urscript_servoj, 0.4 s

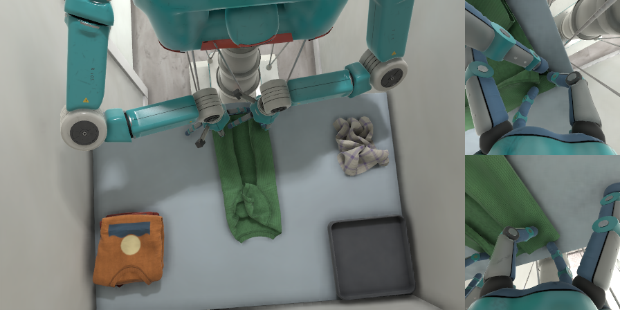R joints 53 32 -95 116 48 -72 -92, 243 -92 818, -1 9 -100, -97 -25 -1, 25, tips 0 -19 123, 96 0 108, 0 19 123, -96 0 108. L joints 28 19 -70 110 34 -92 98, 238 34 817, -1 -12 -99, -97 -26 4, 24, tips 0 19 123, 96 0 109, 0 -19 123, -96 0 108. Torso joints 554. Base. Camera 493 -74 1932, -13 1 -99, 10 99 0
servoj([0.9334, 0.5569, -1.6566, 2.0332, 0.8325, -1.2529, -1.6066]) # right
rq_move(204) # right
set_thumb([0.000, -0.019, 0.123]) # right
set_index([0.096, 0.000, 0.108]) # right
set_middle([0.000, 0.019, 0.123]) # right
set_ring([-0.096, 0.000, 0.108]) # right
servoj([0.4925, 0.3247, -1.2244, 1.9262, 0.5857, -1.6114, 1.7073]) # left
rq_move(207) # left
set_thumb([0.000, 0.019, 0.123]) # left
set_index([0.096, 0.000, 0.109]) # left
set_middle([0.000, -0.019, 0.123]) # left
set_ring([-0.096, 0.000, 0.108]) # left
set_torso([0.554])
set_base([0.000, 0.000, 0.0000])

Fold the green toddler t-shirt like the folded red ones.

servoj([0.9313, 0.5546, -1.6584, 2.0279, 0.8296, -1.2504, -1.6073]) # right
rq_move(214) # right
set_thumb([0.000, -0.015, 0.123]) # right
set_middle([0.000, 0.015, 0.123]) # right
servoj([0.4899, 0.3231, -1.2276, 1.9201, 0.5817, -1.6053, 1.7054]) # left
rq_move(214) # left
set_thumb([0.000, 0.015, 0.123]) # left
set_index([0.096, 0.000, 0.108]) # left
set_middle([0.000, -0.015, 0.124]) # left
